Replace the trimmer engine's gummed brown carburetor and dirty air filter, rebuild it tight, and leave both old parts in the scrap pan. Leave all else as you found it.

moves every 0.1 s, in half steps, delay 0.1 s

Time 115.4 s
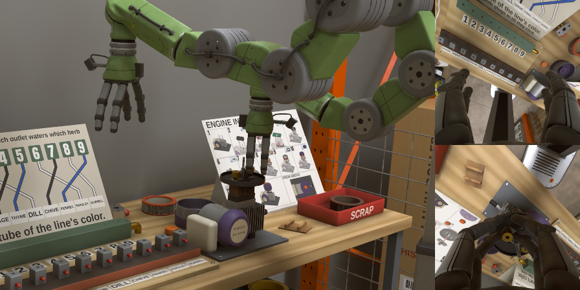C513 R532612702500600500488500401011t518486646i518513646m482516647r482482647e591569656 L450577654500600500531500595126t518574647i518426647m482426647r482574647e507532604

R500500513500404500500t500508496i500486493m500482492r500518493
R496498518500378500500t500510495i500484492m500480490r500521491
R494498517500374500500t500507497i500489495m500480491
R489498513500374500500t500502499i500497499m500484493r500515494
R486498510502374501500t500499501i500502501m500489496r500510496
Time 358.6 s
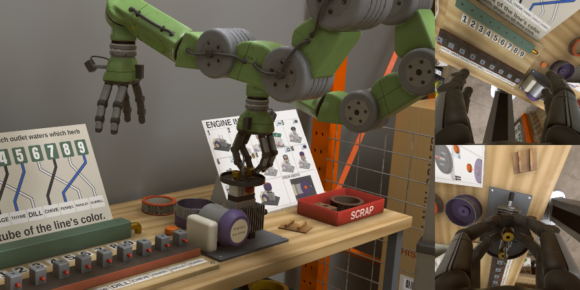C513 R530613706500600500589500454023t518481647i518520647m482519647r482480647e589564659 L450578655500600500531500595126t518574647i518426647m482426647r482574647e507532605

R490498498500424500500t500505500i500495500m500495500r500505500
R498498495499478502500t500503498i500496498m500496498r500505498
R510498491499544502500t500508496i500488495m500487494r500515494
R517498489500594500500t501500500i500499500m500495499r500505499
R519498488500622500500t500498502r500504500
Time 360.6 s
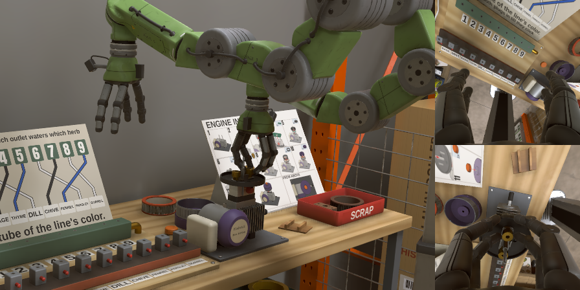C513 R530612706500600499588500453022t519481647i518519646m482519647r482481646e589565659 L450578655500600500531500595126t518574647i518426647m482426647r482574647e508532605

R490498498502424501500t500504500i500496500m500495500r500504500
R498498495500478500500t500501499i500498499m500497499r500502499
R510498491499544502500t500507497i500490496m500488495r500512496e506504496
R517498489499594502500t500513493i500481491m500478489r500522490e508510495
R519498488500620500500t500517491i500476487m500471485r500528486
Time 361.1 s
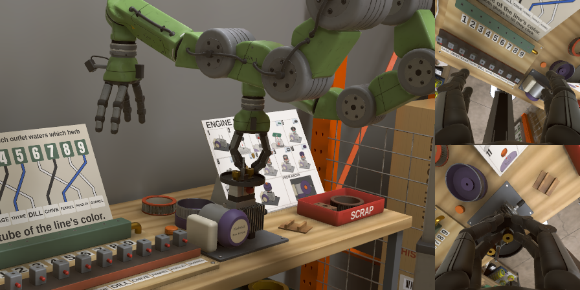C513 R528612707500600500600500495009t519488645i518513645m482516647r482484646e588563660 L450578656500600500531500595126t518574647i518426647m482426647r482574647e508532605

R517498487500626500500t500512494i500482491
R514498486501628498500t500505498i500492497m500481492r500520492
R513498488501628498500t500498501i500503501m500492497r500510496
R514498486500626500500t500493502i500509503m500498500r500504499
R514500486500618500500t500494502r500503499
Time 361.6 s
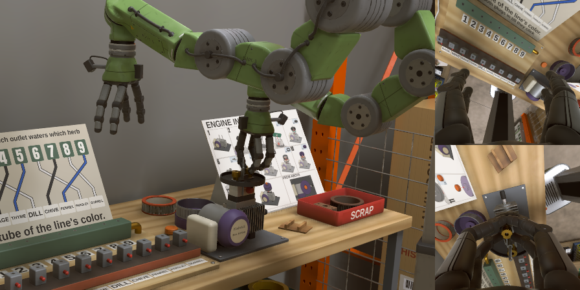C513 R530612703500600501542501409000t519493643i518505642m482513645r482485646e591568658 L450578655500600500531500595126t518574647i518426647m482426647r482574647e507532605

R510500489498578499500t500499500i500501500m500493497r500508497
R505500493498532499500t500510496i500487494m500481491r500520491
Rt500517492i500477488m500472485r500529485
R501500498i500481491r500528486
Rt500510495i500486493m500474487r500527487
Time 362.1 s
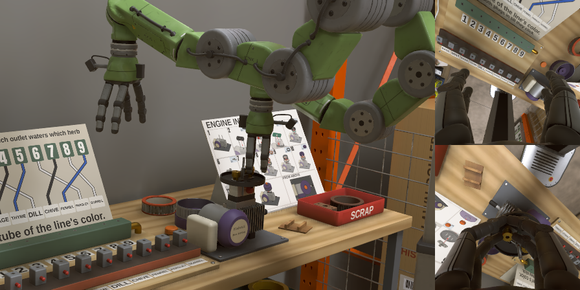C513 R532612702500600500487500401000t519494643i518505641m482514645r482485646e592570657 L450578655500600500531500595126t518574647i518426647m482426647r482574647e508532605

Rt500504497i500493496m500481491r500520491
Rt500493502i500507502m500495498r500506498
Rt500485504i500517505m500505501r500496501
Rt500485503i500517505m500506501r500495501
Rt500491502m500506501r500495501
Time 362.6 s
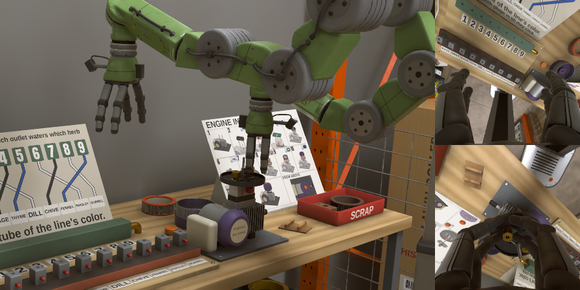C513 R532612702500600500487500401015t519484646i518514645m482517646r482483646e592570657 L450578655500600500531500595126t518574647i518426647m482426647r482574647e507532605

hold
Ri500501500r500499500
Rt500501500m500504501
hold
Rm500504501
R501496496t500501500i500499500m500505501
R501474496
R501448498502502501500t500497500i500503500m500508501r500497500e494466504
R494422506503504503500t500491500i500509500m500509500r500491500e489442507
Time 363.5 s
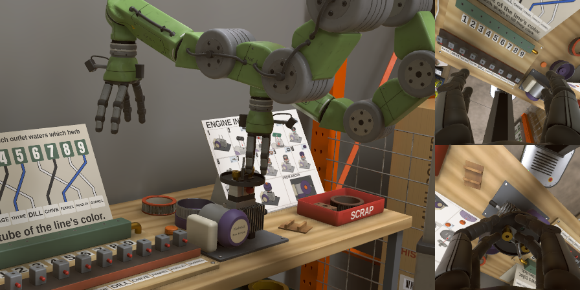C513 R532609702500600500487500401026t519479646i518521646m482523647r482479647e592567657 L450578655500600500531500595126t518574647i518426647m482426647r482574647e507532605

R483412513505508504500t500486500i500514500m500512500r500486500e483432513
R459426530505514508500t500483500i500517500m500514500r500483500e461456531
R435452549507518511500t500483500i500518500m500516500r500482500e444482542
R420482562509518512500t500483500i500518500m500518500r500481500
R414500567508518513500t500483500i500518500m500519500r500481500
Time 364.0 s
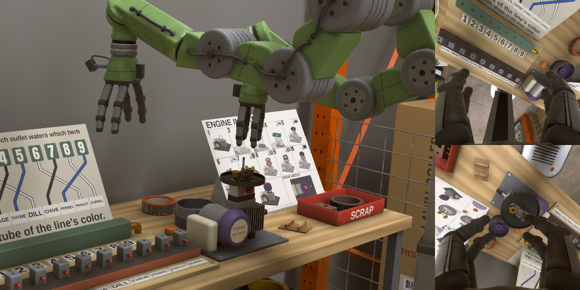C513 R524593708495600504478503403063t519460647i518539647m482539647r482462647e585558662 L451578655500600500531500595126t518574647i518426647m482426647r482574647e507532605

R414514567509518516500t500482500i500519500m500519500r500481500
R417520564509520516500t500486500i500515500m500515500r500485500
R421526561509520516500m500509499r500491499
R421530561508518518500
R421536561508518518500
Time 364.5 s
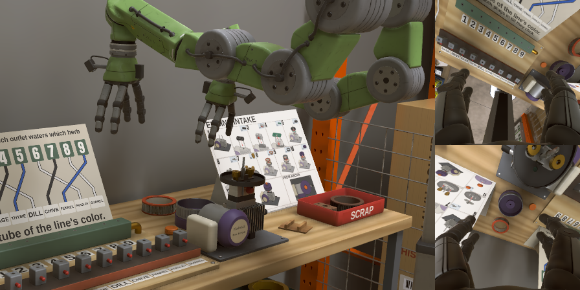C513 R502597725486598512462505408112t519436647i518564647m482564647r482436647e569561674 L450578655499600500531500595126t518574647i518426647m482426647r482574647e508532605

R421538561508518518500
R421544559508518518500
R423548559506518519500
R426552556506518519500
R430552553506516519500
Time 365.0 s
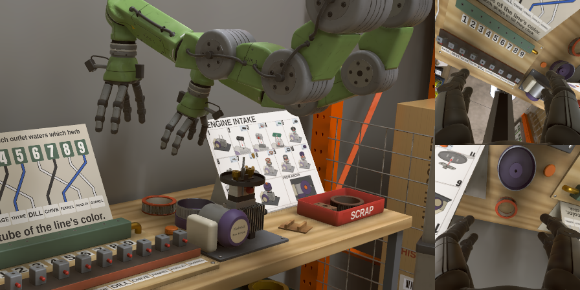C513 R479609743475595520445503416114t519435647i518565647m482565647r482435646e555559685 L450578655499600500531500595126t518574647i518426647m482426647r482574647e508532605

R442548543505512515500
R457538531505508510500
R478522513
hold
hold
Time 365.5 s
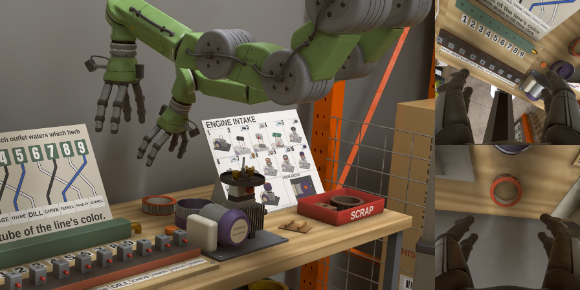C513 R467618752469592524439501421114t519435647i518565647m482565647r482435646e548554690 L450578655500600500531500595126t518574647i518426647m482426647r482574647e508532605

R503498497501500503500
hold
hold
hold
R501506496e495502502 L501508496e495510502
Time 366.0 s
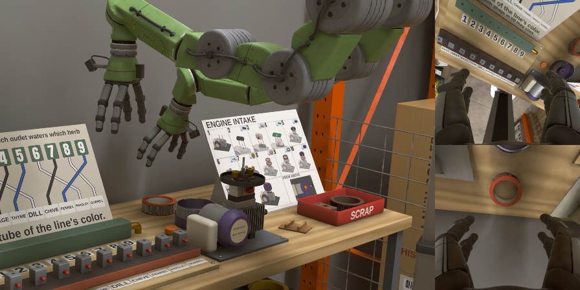C513 R467619752468591525439500421114t519435647i518565647m482565647r482435646e549555689 L450578655500600500531500595126t518574647i518426647m482426647r482574647e508532605

R501520496e495518502 L501522496e495526502
R503538497e495534502 L503540497e497540503
R501550496e495542502 L503550497e497548503
R501554498e495542502 L501554496e497552501
R501552498e495544502 L501554496e497552501
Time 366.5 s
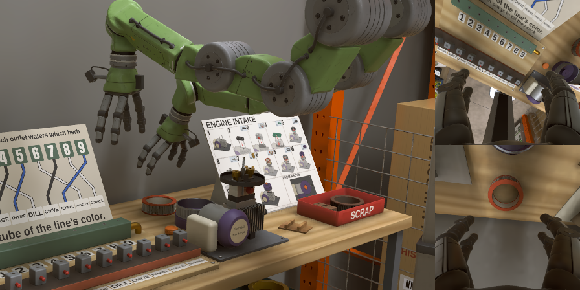C513 R467628752468591525439500421114t519435647i518565647m482565647r482435646e549564689 L450587655500600500531500595126t518574647i518426647m482426647r482574647e508542605

R503546497e497544503 L501548496e497548503
R503542497e497542503 L503544497e497544503
R503538497e495540502 L503538497e495542502
R501530496e495540502 L501532496e495538502
R501516496e497528501 L501518496e494522504
